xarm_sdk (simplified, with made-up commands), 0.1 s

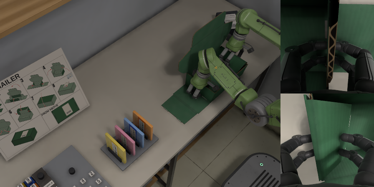R 531 -104 49, -1 16 -99, -2 99 16, 49, tips 18 -32 131, 18 33 131, -18 32 130, -18 -33 131. L 528 124 -3, 6 0 -100, -1 100 0, 0, tips 19 7 126, 18 -5 126, -18 -5 128, -18 7 128. Base. Camera 23 961 1237, 44 -41 -80, -68 -73 0
right.set_servo_cartesian([531.1, -104.5, 49.3, 170.8, -0.1, -178.8])
right.set_gripper_position(331)
right.move_thumb(18.2, -32.2, 131.0)
right.move_index(18.4, 33.0, 131.1)
right.move_middle(-18.4, 32.1, 130.5)
right.move_ring(-18.4, -32.6, 131.1)
left.set_servo_cartesian([528.2, 124.2, -2.9, 180.0, 3.2, -179.3])
left.set_gripper_position(0)
left.move_thumb(18.6, 6.7, 126.5)
left.move_index(18.4, -5.0, 126.3)
left.move_middle(-18.4, -5.3, 128.0)
left.move_ring(-18.4, 6.7, 128.3)
base.move(0.0, 0.0, 0.0)

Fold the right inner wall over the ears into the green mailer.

right.set_servo_cartesian([531.5, -105.0, 35.5, 175.8, -0.1, -178.8])
right.set_gripper_position(329)
right.move_thumb(18.0, -32.4, 130.9)
right.move_index(18.4, 32.8, 130.1)
right.move_middle(-18.4, 31.8, 131.0)
right.move_ring(-18.4, -32.2, 130.5)
left.set_servo_cartesian([524.2, 125.0, -14.9, 179.7, 3.0, -179.3])
left.move_thumb(18.3, -9.1, 116.4)
left.move_index(18.4, 20.1, 107.8)
left.move_middle(-18.4, 20.3, 106.9)
left.move_ring(-18.4, -19.2, 107.8)
